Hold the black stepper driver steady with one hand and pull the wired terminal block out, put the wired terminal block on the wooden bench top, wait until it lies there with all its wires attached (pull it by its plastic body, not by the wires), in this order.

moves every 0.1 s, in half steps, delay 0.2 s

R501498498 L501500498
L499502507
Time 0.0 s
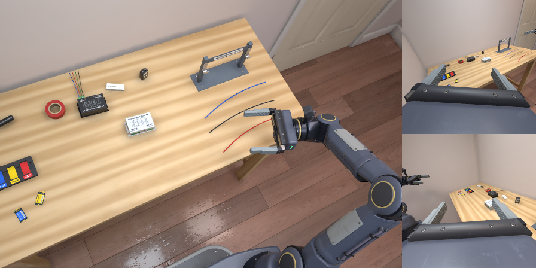C565 R571732355401509492493511599110e639680297 L458725251498513599598521499110e523672197

L500504520498498499500
L501510544492496497500
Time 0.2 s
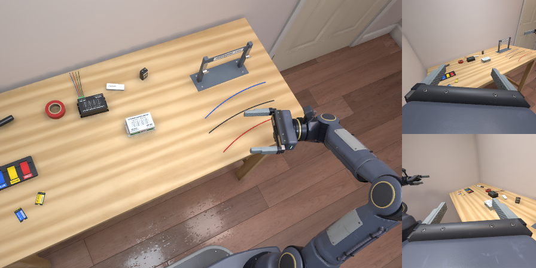C565 R571732354401509492493511599110e639680297 L458726251498513599598521499110e523672197

L502516572488494496500
L501522590488492493500
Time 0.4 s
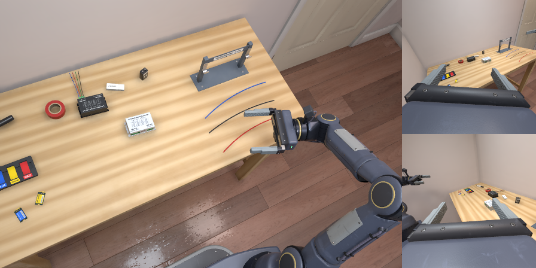C565 R571732354401509492493511599110e639680297 L458726253497513599598521500110e523672196

L502524595488490493500
L501526597485490493500
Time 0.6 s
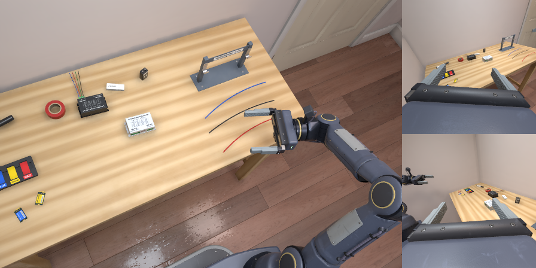C565 R571732354401509492493511599110e639680297 L458728261496518598598519501110e524673195

L501526600485490493500
L502526598486490495500
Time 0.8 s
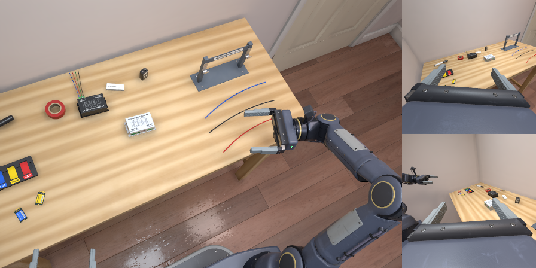C565 R571732355401509492493511599110e639680297 L458731272493522597599517503110e523673194

L502526595486490495500
L502526598486490492500
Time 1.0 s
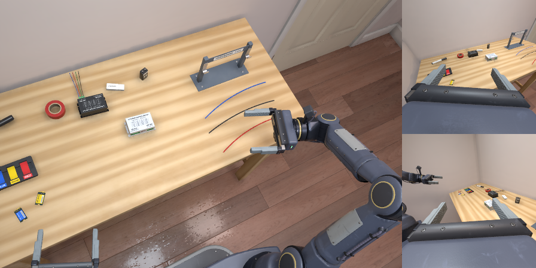C565 R571732355401509492493511599110e639680297 L458734286490529595599514506110e520673194

L501526597486490492500
L501528597485492493500
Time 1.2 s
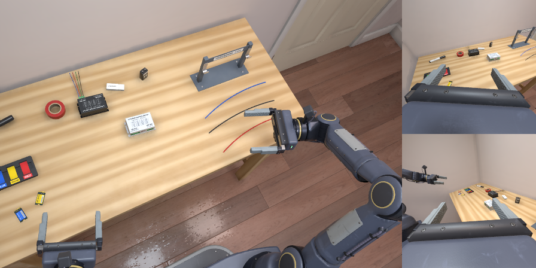C565 R571732355401509492493511599110e639680297 L458737296487535593599512509110e514673196

L502528598486492495500
L501526590489490494500
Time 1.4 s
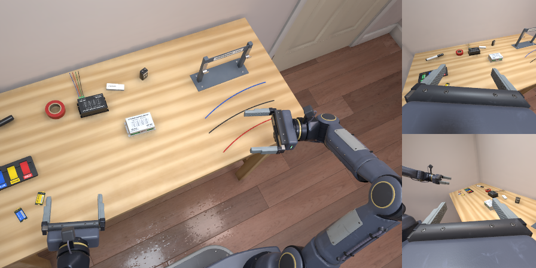C565 R571732355401509492493511599110e639680297 L458740304486539591599510511110e507673199

L501524580489492494500
L502520570489494494497
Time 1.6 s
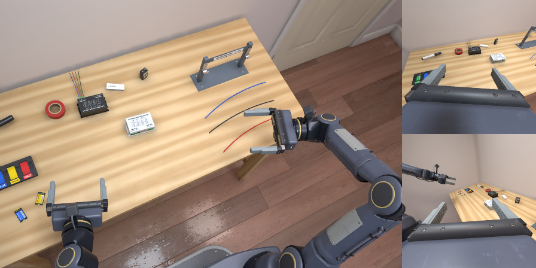C565 R571732355401509492493511599110e639680297 L458743315484544588599509514110e498675205

L499516563491494495500e478508564
L500514553492494497500
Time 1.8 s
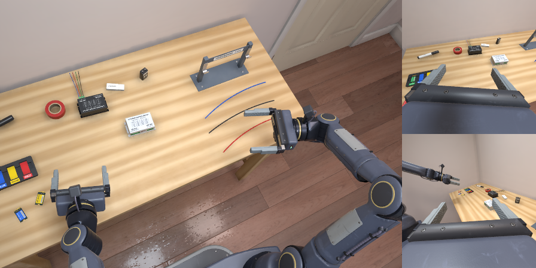C565 R571732355401509492493511599110e639680297 L458746326482549585598506517110e492676211

L501514551492494497500
L501516554492494497500
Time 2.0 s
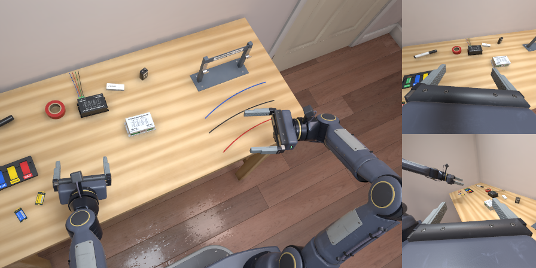C565 R571732355401509492493511599110e639680297 L458748333481552583598506518110e489677218

L503522568491494495500e535502598
L501532584488492493500e550512622
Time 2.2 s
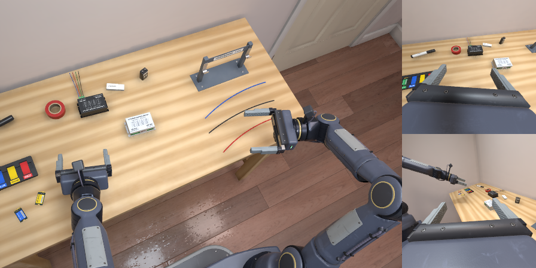C565 R571732355401509492493511599110e639680297 L458750339480555581598505520107e491677226

L500534591486492495500e562526632
L500536594486492495500e566540630
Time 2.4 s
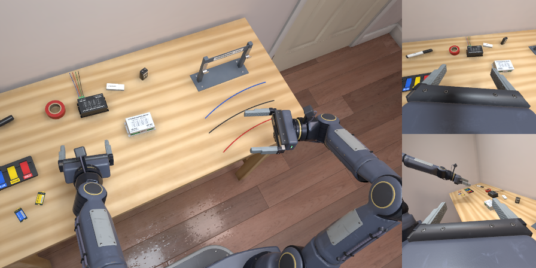C565 R571732355401509492493511599110e639680297 L458754347480559579597503522107e494677236

L500538588488490493500
L499542590488490493500
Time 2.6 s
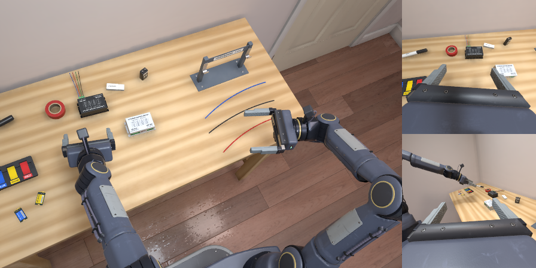C565 R571732355401509492493512599110e639680297 L458757355479562575597503524107e501679251

R500500497 L498548587486490495500
L499554580486492495500
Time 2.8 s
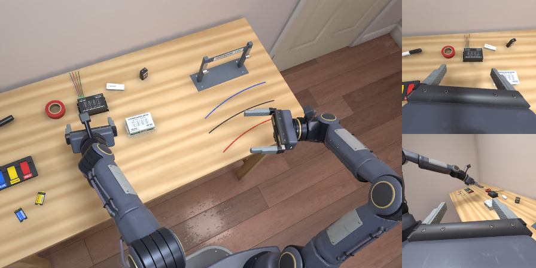C565 R571732355401509492493511599110e639680297 L458762367478568570596501529107e508685264

L497552563489492494500
L494546541494494495500
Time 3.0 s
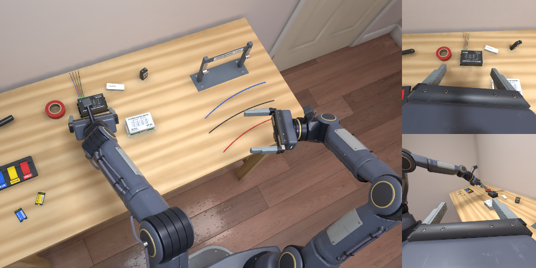C565 R571732355401509492493511599110e639680297 L458766375477571567595501531107e513694277

L496534522495496496500
L495522509
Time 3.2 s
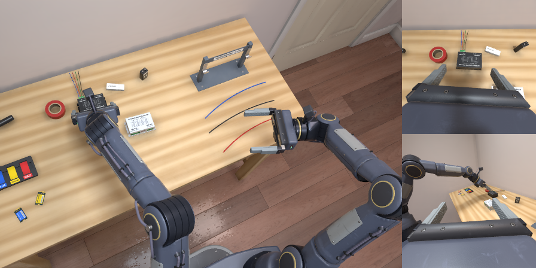C565 R571732355401509492493512599110e639680297 L458772383477575562594501534107e515703285

L496510502
hold
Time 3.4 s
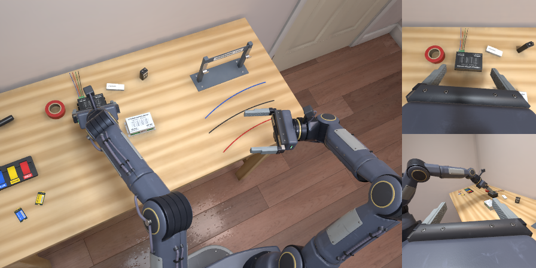C565 R571732355401509492493512599110e639680297 L457776386477576560594500535107e514708289

hold
hold
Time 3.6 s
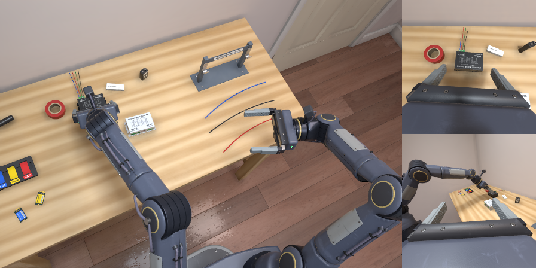C565 R571732355401509492493512599110e639680297 L457778386477576560594500535107e514710289

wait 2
L498496496
hold
L500496497
hold
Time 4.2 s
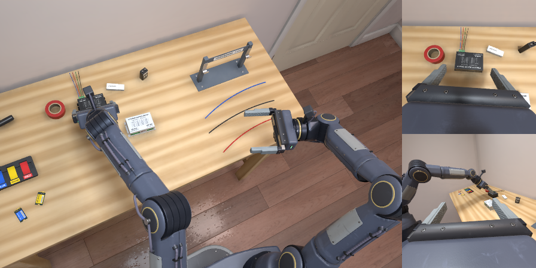C565 R571732355401509492493512599110e639680297 L457778386477576560594500535107e514709289

hold
L499508502
L497522508
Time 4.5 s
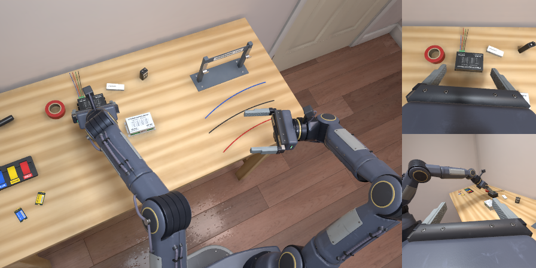C565 R571732355401509492493512599110e639680297 L457777386477576560594500535107e514709289

L492536517
L491540521
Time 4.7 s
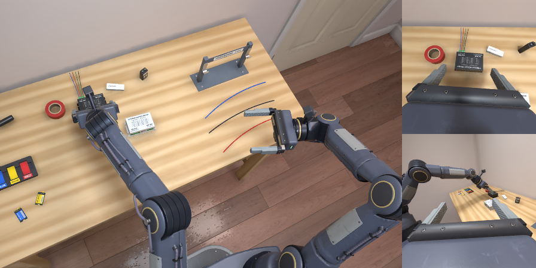C565 R571732355401509492493511599110e639680297 L457778386477576560594500535107e513710290

L491538521
L492532519
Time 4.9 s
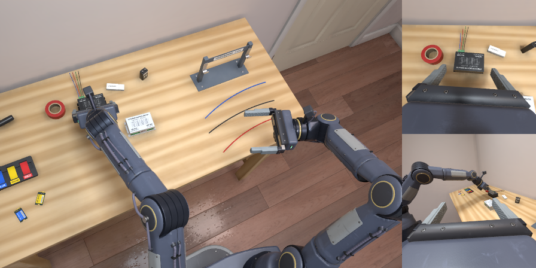C565 R571732355401509492493512599110e639680297 L456782388477576560594500535107e512713291

L495524514
L497514508
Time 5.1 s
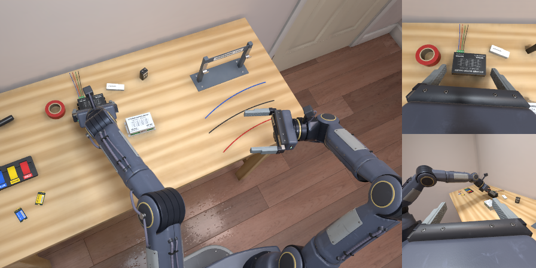C565 R571732355401509492493512599110e639680297 L455786390477577560594500535107e511718294

L498504503
hold
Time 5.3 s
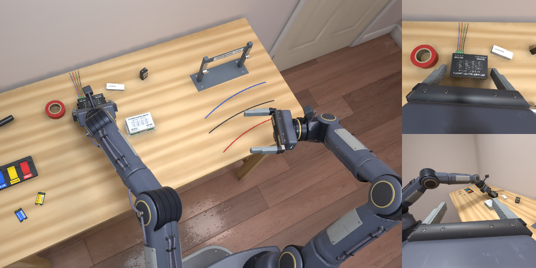C565 R571732355401509492493512599110e639680297 L454790393477577560594500535107e509722295

hold
L500498497500500500460
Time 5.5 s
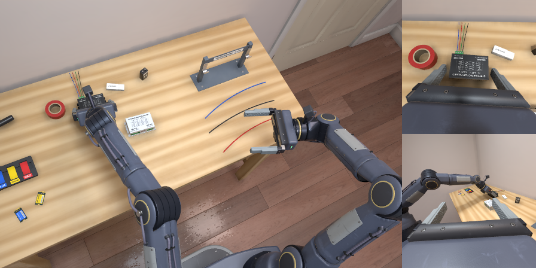C565 R571732355401509492493512599110e639680297 L454790394477576560594500535107e509723295

L500498497500500500460
L500498497500500500460
L500498497500500500460
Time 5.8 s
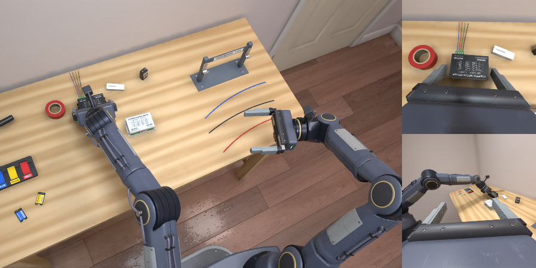C565 R571732355401509492493512599110e639680297 L454790394477577560594500535107e509723295

L500498497500500500460
L500498497500500500490
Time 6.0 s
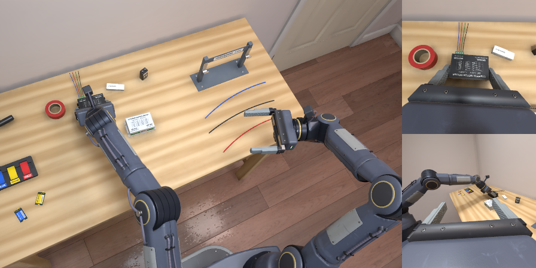C565 R571732355401509492493512599110e639680297 L454790394477577560594500535090e509723295

L500498497500500500490
L500498497500500500490
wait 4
R488500496501498498497 L500488497
R472506494504494495500 L501476493
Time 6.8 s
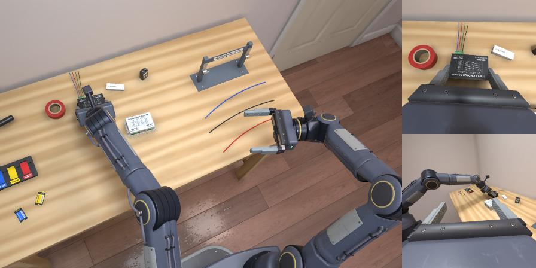C565 R571732355401509492493512599110e639680297 L454790394477577560594500535086e509723295

R447512490507490491487 L503458480501504498500
R427518486510486487477 L505446464500508500500
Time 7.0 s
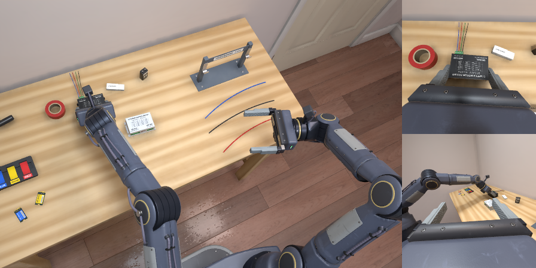C565 R570733355401509492493511599110e639680297 L454790393477577560594500535086e509723295

R418520485509482485500 L508450448500516500500
R414524487511482483490 L512462436500524500500
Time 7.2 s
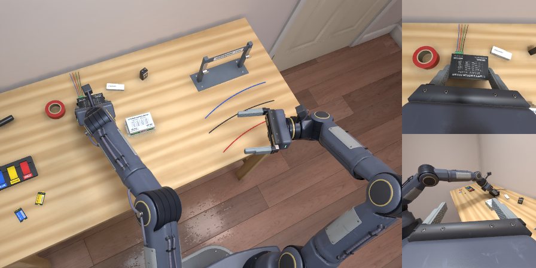C565 R565734354402513488489509599102e638681298 L454786392478577560594500534086e509719294

R414524487511484483500 L512474429500530500500
R414526484511484483490 L512480426500532500500e463440441
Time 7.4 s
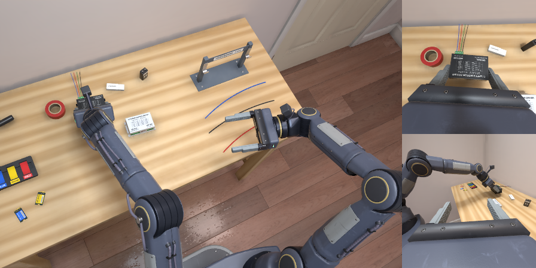C565 R556737352403519482483506598087e635682302 L455780386481577561596500529086e509710289

R414526484511482483500 L513486424500534500500
R416526488512482484490 L513490424500534500500
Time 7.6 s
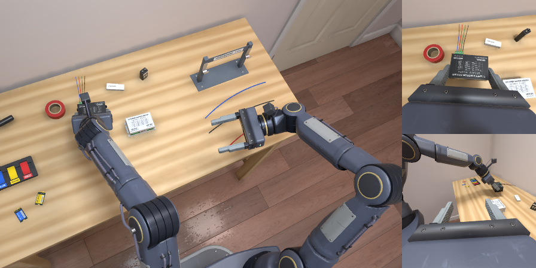C565 R546739351406526477477504597078e632683306 L457778379488577563598500518086e506702282

R416528488512484484500 L513492424500536500500
R418528485509484485490 L515494425500536497500
